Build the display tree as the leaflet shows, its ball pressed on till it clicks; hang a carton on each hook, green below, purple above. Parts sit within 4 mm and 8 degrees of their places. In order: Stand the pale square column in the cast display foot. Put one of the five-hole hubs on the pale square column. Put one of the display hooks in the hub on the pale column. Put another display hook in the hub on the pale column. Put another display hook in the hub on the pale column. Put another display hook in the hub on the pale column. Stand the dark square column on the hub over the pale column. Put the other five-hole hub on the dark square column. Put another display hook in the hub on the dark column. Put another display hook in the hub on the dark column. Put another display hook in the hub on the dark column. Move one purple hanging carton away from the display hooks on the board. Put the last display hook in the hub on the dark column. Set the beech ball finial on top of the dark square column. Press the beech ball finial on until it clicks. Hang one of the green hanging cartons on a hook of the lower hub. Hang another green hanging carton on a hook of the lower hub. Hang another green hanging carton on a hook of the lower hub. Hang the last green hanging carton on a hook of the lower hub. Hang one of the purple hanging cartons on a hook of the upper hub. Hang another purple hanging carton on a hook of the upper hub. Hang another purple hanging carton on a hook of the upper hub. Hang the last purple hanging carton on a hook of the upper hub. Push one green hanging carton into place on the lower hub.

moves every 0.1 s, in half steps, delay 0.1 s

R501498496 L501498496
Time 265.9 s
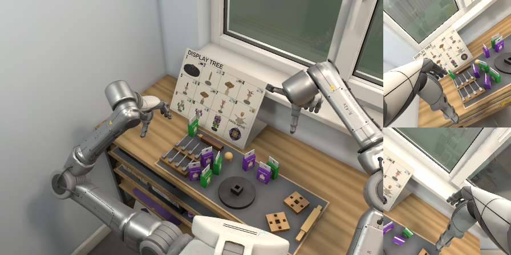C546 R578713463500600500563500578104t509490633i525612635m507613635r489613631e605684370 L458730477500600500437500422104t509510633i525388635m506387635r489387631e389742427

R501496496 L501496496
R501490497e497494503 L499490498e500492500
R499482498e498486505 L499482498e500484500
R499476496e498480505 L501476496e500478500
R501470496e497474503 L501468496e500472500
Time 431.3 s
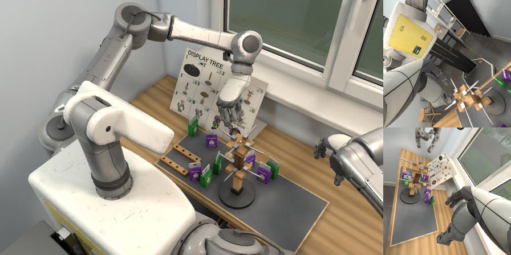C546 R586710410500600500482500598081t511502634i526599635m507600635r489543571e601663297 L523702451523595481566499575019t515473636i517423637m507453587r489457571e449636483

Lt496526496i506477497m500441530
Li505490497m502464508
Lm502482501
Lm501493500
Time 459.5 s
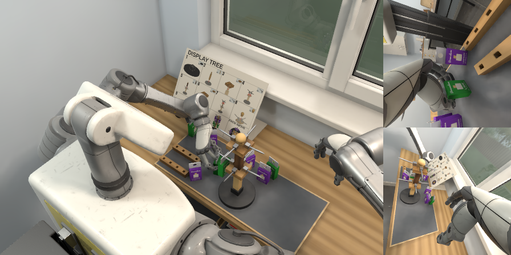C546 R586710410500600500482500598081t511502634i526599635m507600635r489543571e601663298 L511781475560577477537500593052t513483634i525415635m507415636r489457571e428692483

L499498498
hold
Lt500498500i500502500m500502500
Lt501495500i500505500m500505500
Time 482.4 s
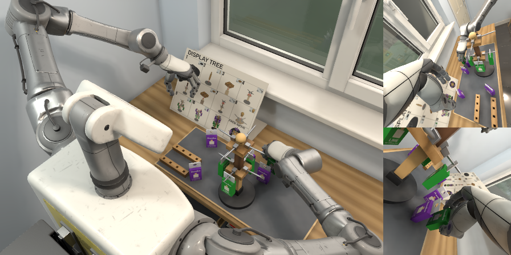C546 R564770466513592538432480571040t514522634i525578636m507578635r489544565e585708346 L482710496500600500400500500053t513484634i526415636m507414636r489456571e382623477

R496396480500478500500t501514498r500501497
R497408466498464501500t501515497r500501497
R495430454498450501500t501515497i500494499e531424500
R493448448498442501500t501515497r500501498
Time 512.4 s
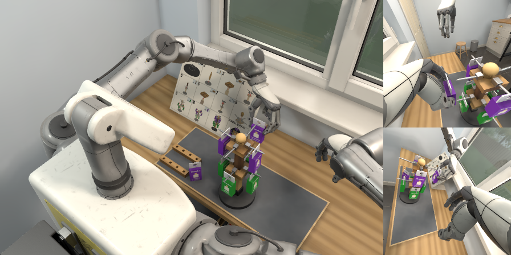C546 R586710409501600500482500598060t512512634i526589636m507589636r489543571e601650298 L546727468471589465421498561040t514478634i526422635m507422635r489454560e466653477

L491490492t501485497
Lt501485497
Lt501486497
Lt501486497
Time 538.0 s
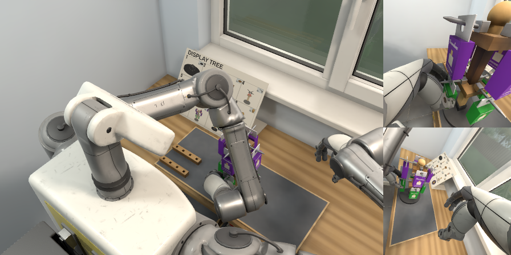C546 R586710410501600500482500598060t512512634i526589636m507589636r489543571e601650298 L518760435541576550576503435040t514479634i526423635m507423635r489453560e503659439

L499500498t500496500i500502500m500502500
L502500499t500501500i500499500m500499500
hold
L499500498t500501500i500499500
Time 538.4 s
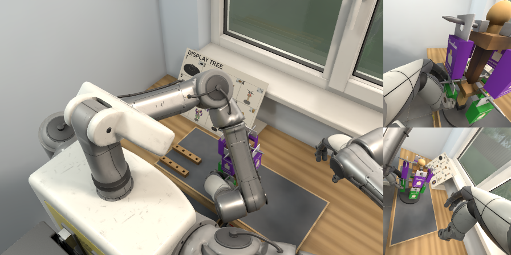C546 R586710410501600500482500598060t512512634i526589636m507589636r489543571e601650298 L518760435541576551576503435043t513481634i526421636m507422636r489453560e503659439

Li500499500m500499500
L496496498t500503500i500497500m500497500
L485478489t499506500i500493500m500492500r500501503
L473460478t499507500i500491500m500490500r500503506
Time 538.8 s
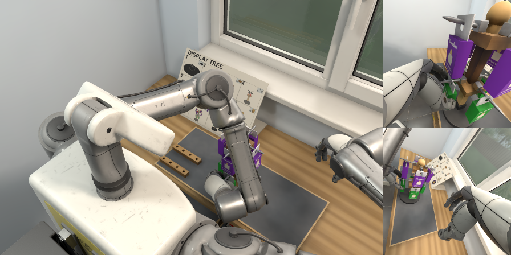C546 R586710410501600500482500598060t512512634i526589636m507589636r489543571e601650298 L518759434541576550576503435047t513482634i526419635m507419636r489453560e503659439

L467448470t499504500r500503507
L465442464r500502507
L457434455r500501505
L450426448
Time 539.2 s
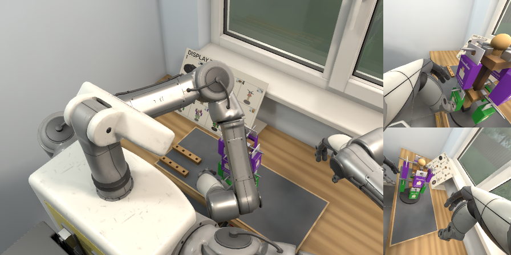C546 R586710410501600500482500598060t512512634i526589636m507589636r489543571e601650298 L510746426541576550575503434061t512488634i526411635m507411636r489457570e504650437

L447424443
L448426445r500500501e510458468
L457440455e510460465
L469458469e506472474
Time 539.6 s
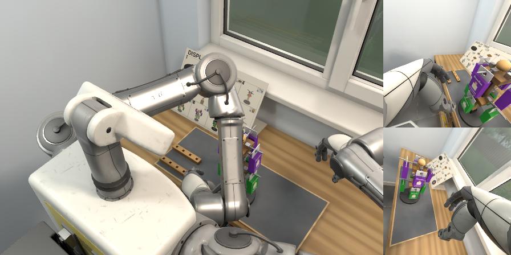C546 R586710409501600500482500598060t512512634i526589636m507589636r489543571e601650298 L500731415541576550575502434061t512488634i526411635m507411636r489457571e506641431

L481478484e502488490
hold
hold
hold
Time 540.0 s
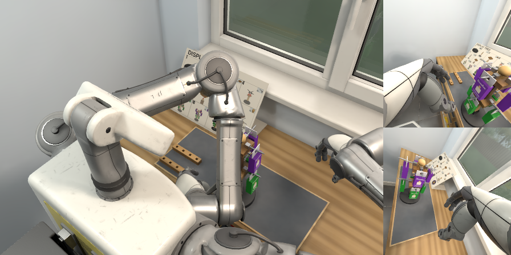C546 R586710410500600500482500598060t512512634i526589636m507589636r489543571e601650298 L498728413541576550576503435061t512488634i526411635m507411636r489457571e506640430

L496498498502500499500
hold
hold
hold
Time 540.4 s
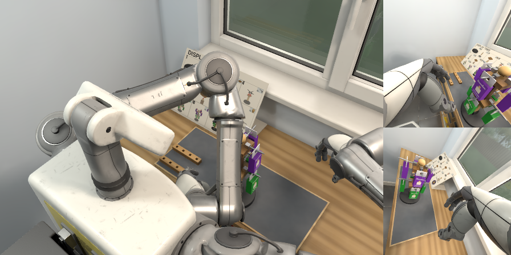C546 R586710409501600500482500598060t512512634i526589636m507589636r489543571e601650298 L498728413541576551576503435061t512488634i526411635m507411636r489457571e506640429

hold
hold
hold
hold
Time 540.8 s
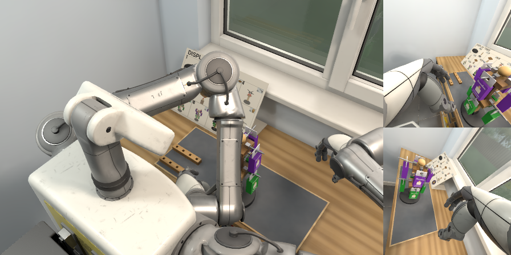C546 R586710410501600500482500598060t512512634i526589636m507589636r489543571e601650298 L498728413541576551576503435061t512488634i526411635m507411636r489457571e506640429

hold
hold
hold
hold
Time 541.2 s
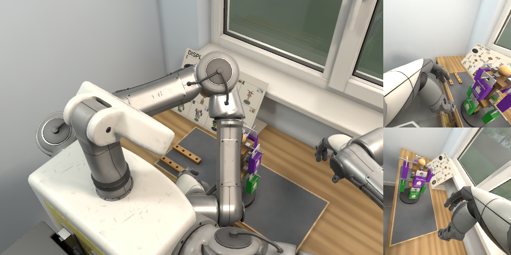C546 R586710410501600500482500598060t512512634i526589636m507589636r489543571e601650298 L498728413541576551576503435061t512488634i526411635m507411636r489457571e506640429

done
